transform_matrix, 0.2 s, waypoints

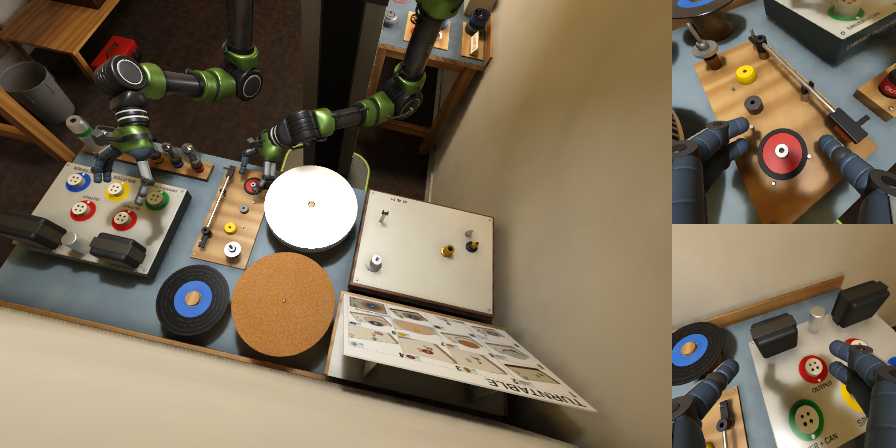R 589 -387 222, 72 -25 -64, -32 -95 0, 90, tips 0 -54 145, 12 53 146, -12 53 146. L 403 -168 58, 63 -38 -68, -61 -78 -14, 69, tips 0 43 145, 12 -42 146, -12 -42 146. Base. Camera 862 110 889, -41 0 -91, -19 98 9
right matrix: 0.609 -0.325 0.723 0.589 -0.207 -0.946 -0.250 -0.387 0.765 0.003 -0.643 0.222; gripper: 0.090; thumb: 0.000 -0.054 0.145; index: 0.012 0.053 0.146; middle: -0.012 0.053 0.146
left matrix: 0.476 -0.614 0.630 0.403 -0.504 -0.777 -0.377 -0.168 0.721 -0.138 -0.679 0.058; gripper: 0.069; thumb: 0.000 0.043 0.145; index: 0.012 -0.042 0.146; middle: -0.012 -0.042 0.146
base: 0.000 0.000 0.000

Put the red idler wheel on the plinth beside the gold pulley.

right matrix: 0.609 -0.325 0.723 0.589 -0.207 -0.946 -0.250 -0.387 0.765 0.003 -0.644 0.223; index: 0.012 0.052 0.147; middle: -0.012 0.052 0.147
left matrix: 0.485 -0.605 0.631 0.403 -0.496 -0.785 -0.372 -0.166 0.721 -0.133 -0.681 0.030; thumb: 0.000 0.044 0.145; index: 0.012 -0.043 0.146
